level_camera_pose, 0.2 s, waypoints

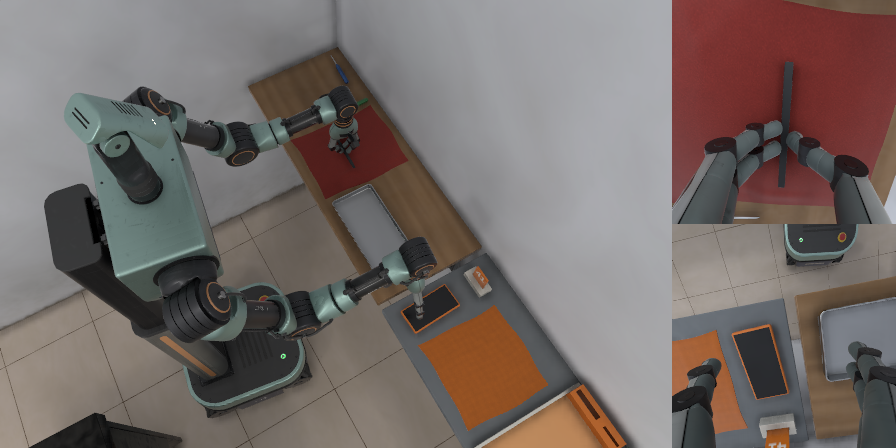R 155 1376 450, 0 100 0, -36 0 93, 126, tips 0 -75 146, 12 74 147, -12 74 147. L -13 1461 952, 0 100 0, -89 0 -45, 4, tips 0 11 145, 12 -10 147, -12 -10 146. Base. Camera 1493, -2 91 42, 100 3 0
R539844363500600500464500593126t500500500i500500500m500500500 L497865488500600500411500455004t500500500i500500500m500500500 B500500500

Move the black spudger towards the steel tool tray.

L497868488501600500412501453000t500493497i500506498m500505498
